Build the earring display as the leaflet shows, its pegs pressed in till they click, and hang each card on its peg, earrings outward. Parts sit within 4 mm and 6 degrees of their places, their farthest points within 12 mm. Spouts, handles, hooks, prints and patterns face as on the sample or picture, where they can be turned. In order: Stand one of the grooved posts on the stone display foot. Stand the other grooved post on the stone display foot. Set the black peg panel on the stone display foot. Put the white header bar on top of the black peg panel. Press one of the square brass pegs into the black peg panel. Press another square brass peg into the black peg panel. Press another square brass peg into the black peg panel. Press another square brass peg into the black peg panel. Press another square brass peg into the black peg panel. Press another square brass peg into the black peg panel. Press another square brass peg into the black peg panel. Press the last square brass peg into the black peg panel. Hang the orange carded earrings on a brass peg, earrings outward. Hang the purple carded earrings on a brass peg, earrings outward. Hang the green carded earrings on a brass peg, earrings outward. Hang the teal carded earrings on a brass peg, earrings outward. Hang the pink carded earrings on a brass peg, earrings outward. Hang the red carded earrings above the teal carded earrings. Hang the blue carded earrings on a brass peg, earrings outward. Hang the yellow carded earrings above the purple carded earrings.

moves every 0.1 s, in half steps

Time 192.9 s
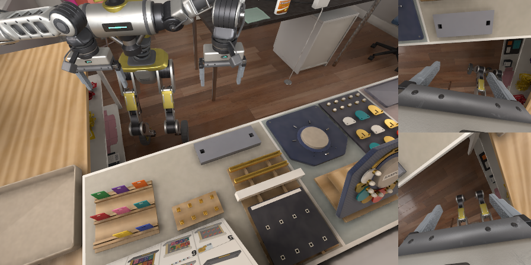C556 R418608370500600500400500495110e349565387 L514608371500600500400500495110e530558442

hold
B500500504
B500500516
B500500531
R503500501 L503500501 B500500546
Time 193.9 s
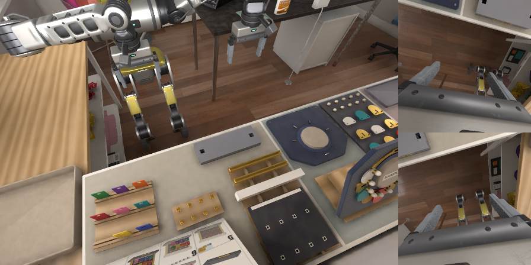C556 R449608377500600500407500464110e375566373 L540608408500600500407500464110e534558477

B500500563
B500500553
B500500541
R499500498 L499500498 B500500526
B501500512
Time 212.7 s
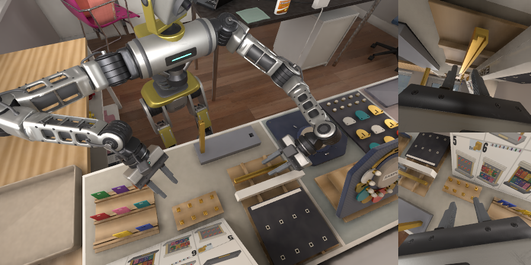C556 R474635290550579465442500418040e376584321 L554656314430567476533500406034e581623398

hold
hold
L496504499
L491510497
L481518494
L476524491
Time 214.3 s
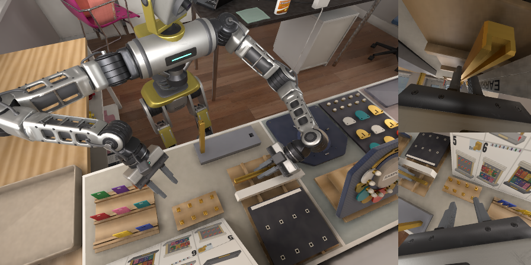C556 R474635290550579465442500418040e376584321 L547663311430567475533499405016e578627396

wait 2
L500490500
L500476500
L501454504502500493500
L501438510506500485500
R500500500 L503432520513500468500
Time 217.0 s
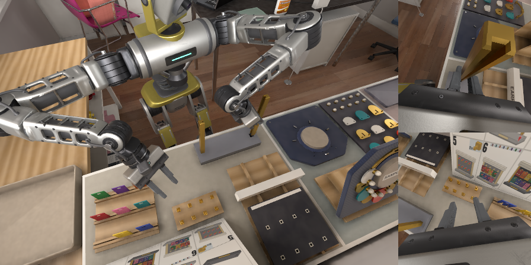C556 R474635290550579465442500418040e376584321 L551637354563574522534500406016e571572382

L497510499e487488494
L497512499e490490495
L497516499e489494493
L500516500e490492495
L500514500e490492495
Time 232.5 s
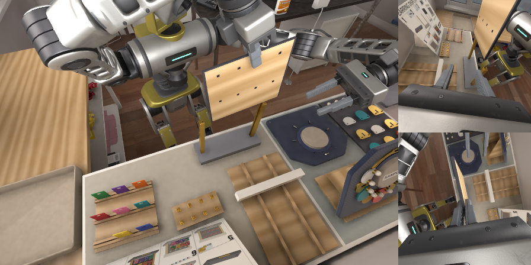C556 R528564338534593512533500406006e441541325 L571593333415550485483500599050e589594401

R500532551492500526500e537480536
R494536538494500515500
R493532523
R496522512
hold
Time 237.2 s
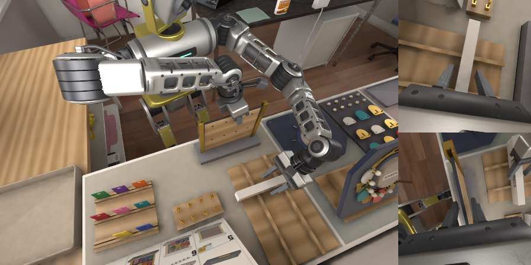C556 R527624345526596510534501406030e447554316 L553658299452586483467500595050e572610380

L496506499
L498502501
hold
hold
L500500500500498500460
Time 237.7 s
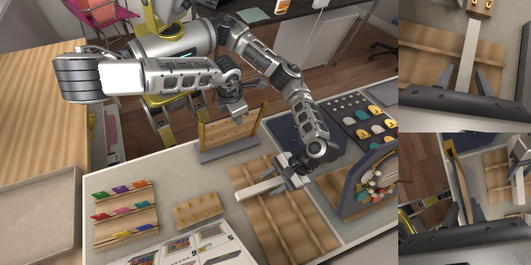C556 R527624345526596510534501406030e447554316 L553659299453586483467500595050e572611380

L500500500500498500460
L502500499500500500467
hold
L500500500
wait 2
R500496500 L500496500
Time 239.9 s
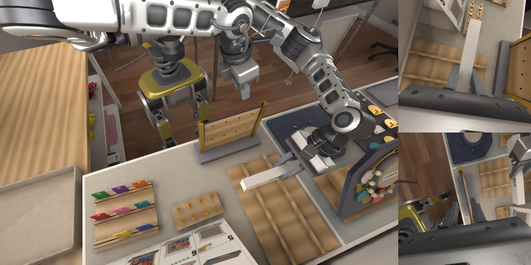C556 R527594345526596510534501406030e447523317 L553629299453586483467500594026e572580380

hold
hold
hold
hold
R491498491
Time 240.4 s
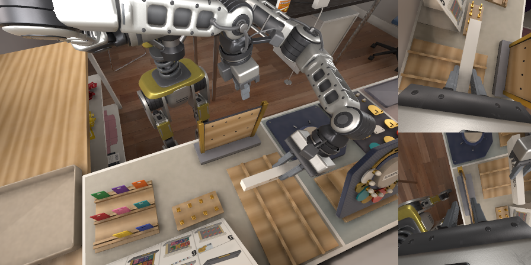C556 R527594346526596510534501406030e447523317 L553629299453586483467500594026e572580380

R477496476501502496500
R459496453503502491500
R444496432504504486500e404518471
R435502418503504484500e389528471
R436508414503504482500e389540476
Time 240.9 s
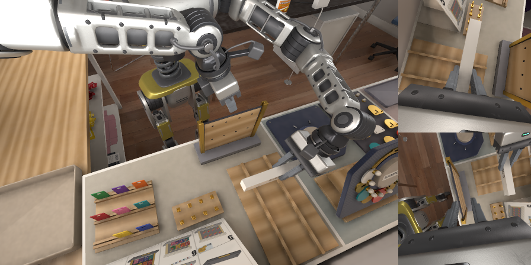C556 R516593332535593511532500405030e427528311 L553629299453586483467500594026e572580380

R439514411503506484500e393550483
R442516408503506484500e400554491 L500498500
R444518407503504484500e408560497 L498488501500502500500
R444520407505504484500e417556504 L494472500500504500500
R444520407505506484500e427554509 L485450499501508497500
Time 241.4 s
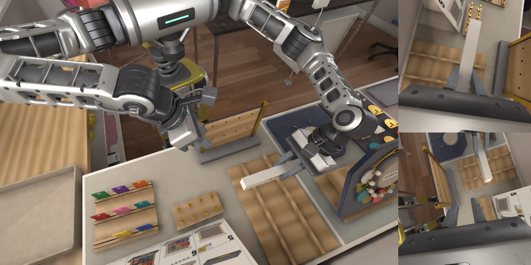C556 R500598307550586513527499404030e401542309 L552627299452586484468500595026e572579380

R446520406503506484500e441550511 L472430497501512497500
R448522406503504484500e453546511 L452426495500516500500
R448524406505504484500e465540509 L436434492500516500500
R449524405505504484500e472536509 L423448490500516500500
R449524405504504482500e486534503 L414460489500516500500
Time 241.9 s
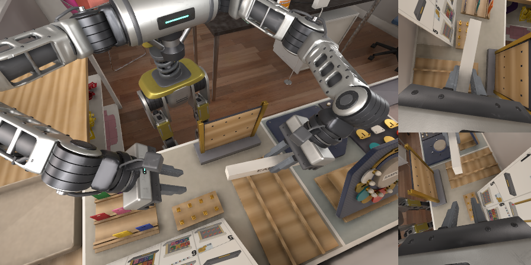C556 R485604282563576514523500403030e389554311 L539610298452587490481500598026e568571375

R451524409503504484500e494532500 L408472489501516502500
R455522414504504486500e506526494 L407478487501514502500
R466518435503504489500e510518492 L407488487500514500500
R478512459501502491500 L413492487500514500500
R490504482 L434496490500510500500
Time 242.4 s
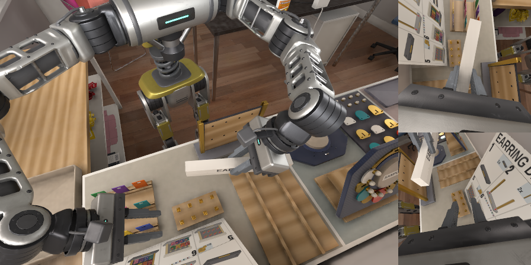C556 R475609264572568515520500402030e390561310 L516605295451587497493500600026e555568366

R498500494 L460496494498506501500
L482498497
hold
hold
hold
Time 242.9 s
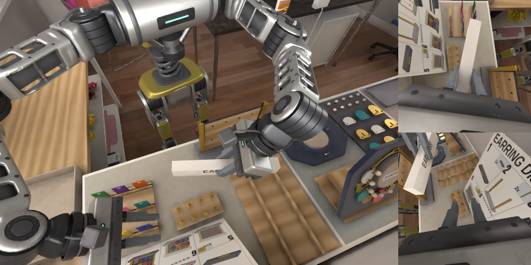C556 R474609262573567515520500402030e390561310 L509605294450587498497500600026e552568364

B496500505
B486500517
B472499534
R502496506 L500496506500500500500 B459498550
B449497561
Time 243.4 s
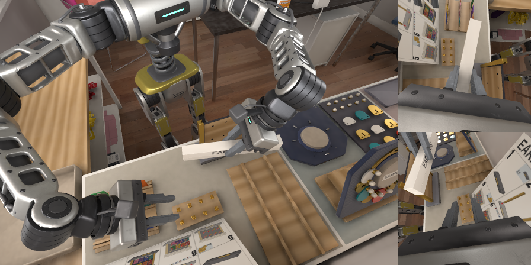C556 R483609272571567521529500404030e394561312 L514605307451587494488500599026e550568381

L501498502 B446497566
R500500500 B448497564
B455498556
B465498543
R499502498 B479499526
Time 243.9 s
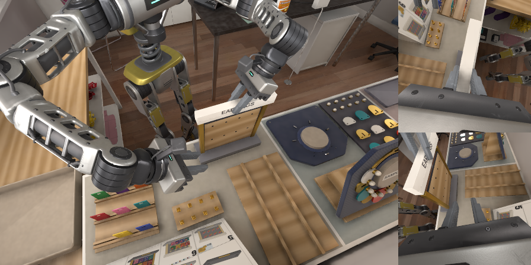C556 R498609301564567537549500413030e403561319 L521604342453587483466500594026e540568420

R499502496
R498502494 L501502496
R499502496
hold
hold
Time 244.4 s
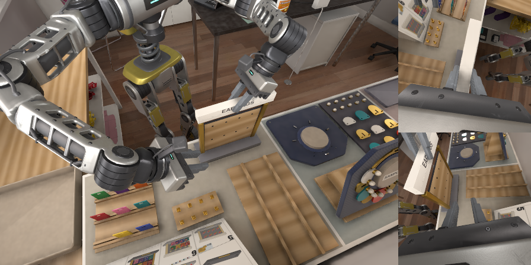C556 R498609301564567537550500413030e403561320 L521605342453587483466500594026e539568422

hold
hold
L499506503
L497512503
L497518503
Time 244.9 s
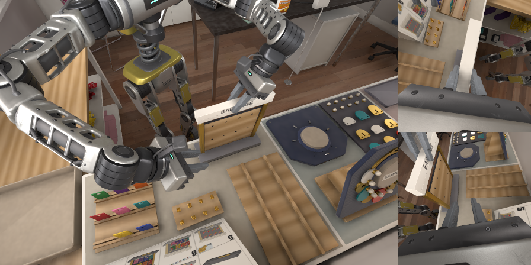C556 R498609301564567537550500413030e403561320 L520606342453587483466500594026e539569423

L497520503
L499520503
L501516502
L503512501
L502516499
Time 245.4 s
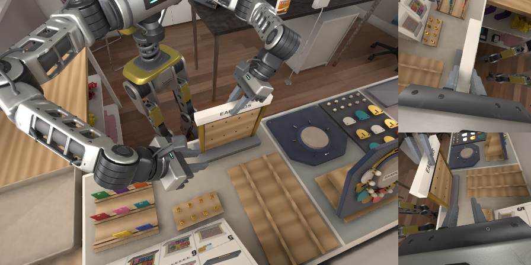C556 R498609301564567537550500413030e403561320 L520609343453586483466500594026e540571424

L502516499
hold
hold
L502506499
L502496499
L500486500
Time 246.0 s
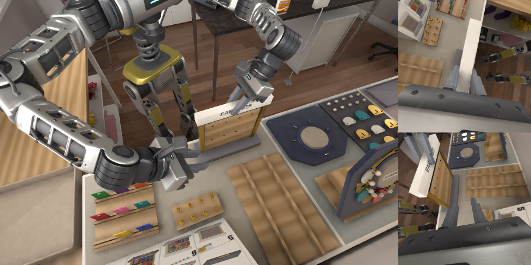C556 R498609301564567537550500413030e403561320 L520609343453587483466500594026e540571423

L498476501
L498482501
hold
L502500499
hold
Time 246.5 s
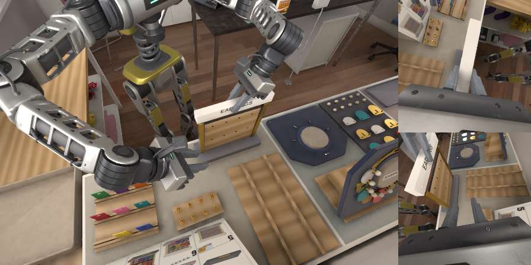C556 R498609301564567537550500413030e403561320 L520606343453587483466500594026e540569423

hold
L500502500
L500506500
L500510500502500499500
L500514500
L500516500
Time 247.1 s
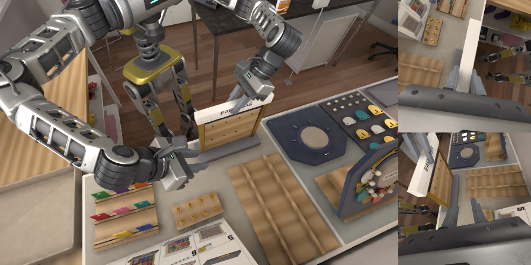C556 R498609301564567537550500413030e403561320 L520608343454587484466499594026e539570423

L500516500
L500512500
L501514502
hold
hold
L502514499
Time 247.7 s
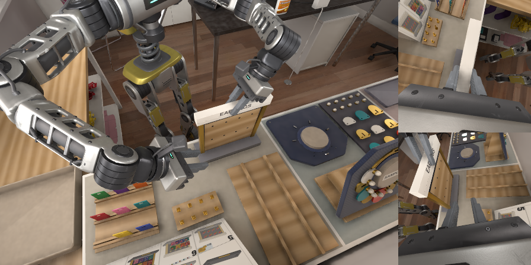C556 R498609301564567537550500413030e403561320 L520609343453587483466500594026e539571423

hold
hold
L503504501
L503494501
L500484500
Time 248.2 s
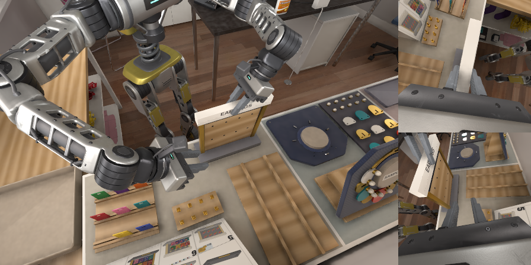C556 R498609301564567537550500413030e403561320 L520609343453587484466499594026e539571423

L497476499
L500482500
hold
hold
hold
L497502499
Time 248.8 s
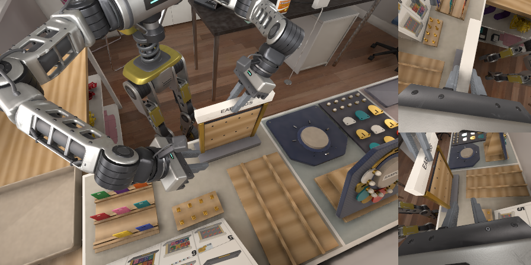C556 R498609301564567537550500413030e403561320 L520606343454587484466499594026e539569423

L496504499499500498500
L496508499501500496500
L497510499
L497512499
L500512500499500498500
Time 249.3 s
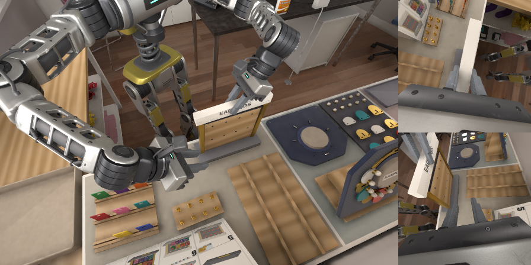C556 R498609301564567537550500413030e403561320 L519608342455588484466500594026e539570423

L501508502
L501504502
L500504500
hold
hold
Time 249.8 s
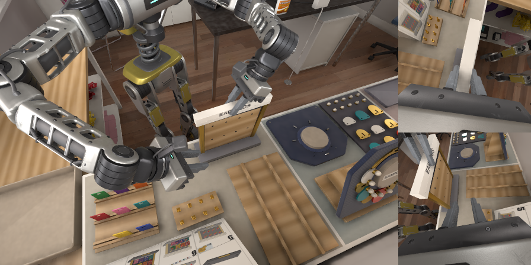C556 R498609301564567537550500413030e403561320 L519609343455588483466500594026e539571423

hold
L503502501
hold
L507502502
L509502503
L509502503
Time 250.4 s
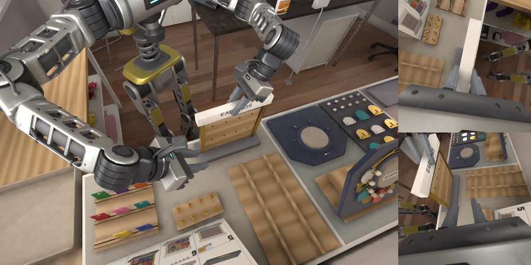C556 R498609301564567537550500413030e403561320 L520609343455588483466500594026e540571423

L505500503
hold
L503500501
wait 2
L503500501
L504500501
hold
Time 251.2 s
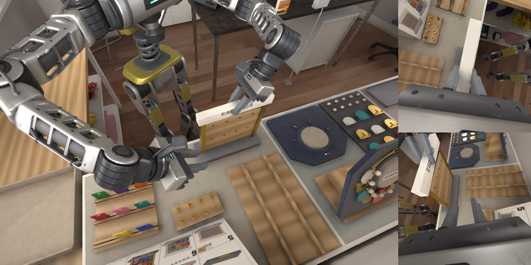C556 R498609301564567537550500413030e403561320 L521609343455588483466500594026e540571424

L503500501
L503500501
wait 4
L502502499
L502504499500500500500
L501506502501500502500e503496503
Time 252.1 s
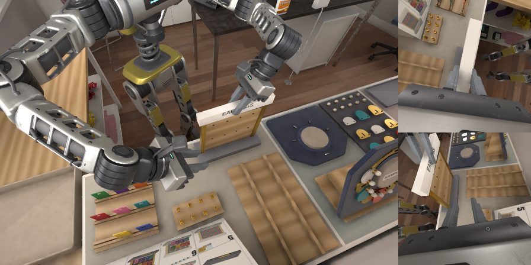C556 R498609301564567537550500413030e403561320 L522610343455588483466500594026e540571424

L501506502
L502506499500500500500
hold
hold
L500502500500500500500
hold
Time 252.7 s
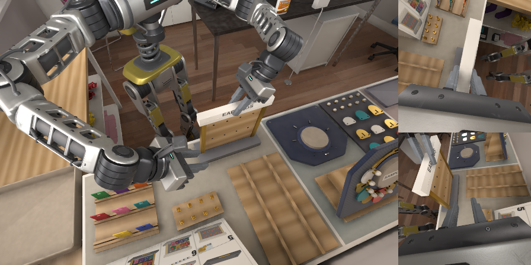C556 R498609301564567537550500413030e403561320 L522611343453587483466500594026e540571424

hold
R496508495502506506480
R490516489504516513500 L497502499
R483530480508528525500 L495502497
R476542472513540534500 L493502498
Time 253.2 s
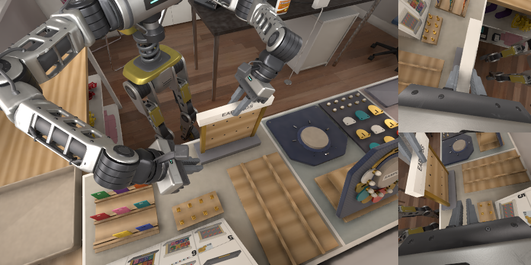C556 R495614298560574531536510407010e403560320 L521611343453587483466500594026e540571424

R474550466515548537500 L493506498
R472550465513552538500 L495512497
R472552467510554537500e513482500 L497516499
R472552467508558535500 L497520499
R473554469505560534500 L500518500
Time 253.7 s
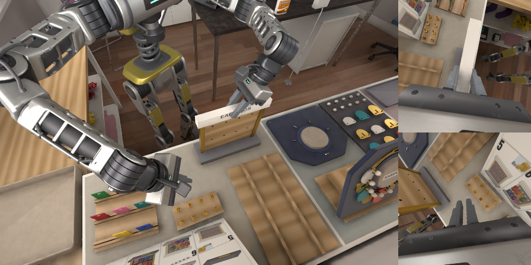C556 R488627290543589513481523405010e406557320 L520613343453587483466500594026e540572424

R473554469504560530500e518506496 L500518500
R475556470503560527500e514514497
R476558472500562525500e518520496 L502514499
R479556473497564522500e524514496 L502512499
R482556477494564521500e527516497 L502508499
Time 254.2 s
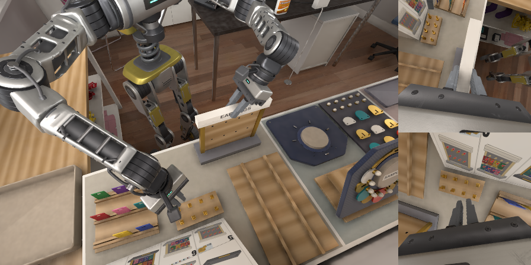C556 R481642282523597494429512431010e411560319 L520613343453587483466500594026e540572424

R485556480491562518500e529518499 L502506499
R489552485490558514500e531522498
R491540491492546509500e521524499 Le500502500
R494526496496530506500
R497514497497514503500
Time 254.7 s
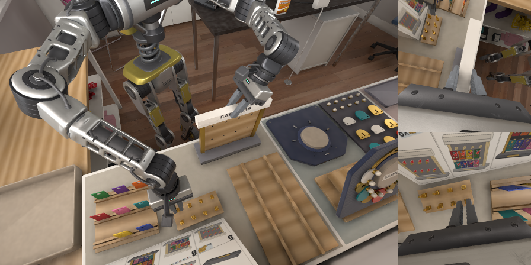C556 R479653280508598481406500465010e417565319 L520613343453587483466500594026e540572424

hold
hold
hold
R500508500
R498520501
R498532501
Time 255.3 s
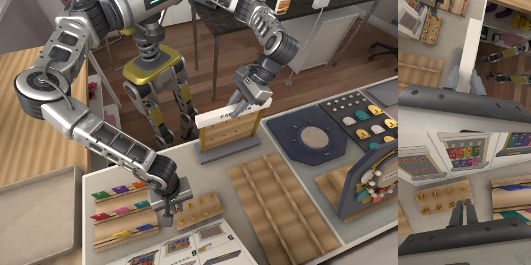C556 R478655280507598480406500465010e418566319 L520613343453587483466500594026e540572424

R500536500
R500532500
R500522500
hold
R500504500500500500490
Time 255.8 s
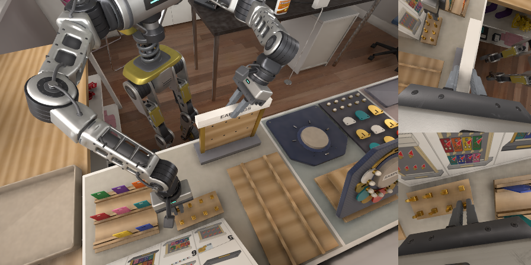C556 R478661280508598480406500465010e420570319 L520613343453587483466500594026e540572424

hold
R500504500
hold
R500502500
R500494500
R498480501
R492462501497494499500
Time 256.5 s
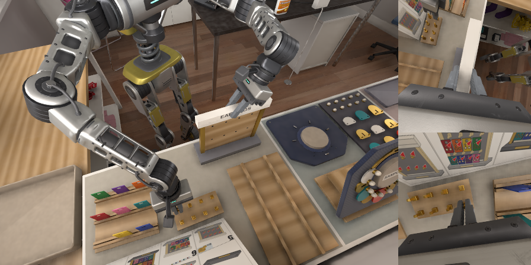C556 R478659280507598480406500465005e419569319 L520613343453587483466500594026e540572424

R482454508493484498500
R468464530487472498500
R464478556480462498500
R470488580476458497500
R481496595473458496500
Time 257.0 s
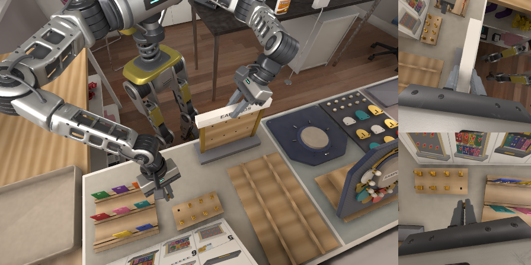C556 R471651291516594469419495442005e401563320 L520613343453587483466500594026e540572424

R495500605472458499500e451520512 Le500502500
R508500607470458499500e475530508
R521496602468460500500e504524499
R531494599466462501500e537524492
R543492597465462501500e571524487
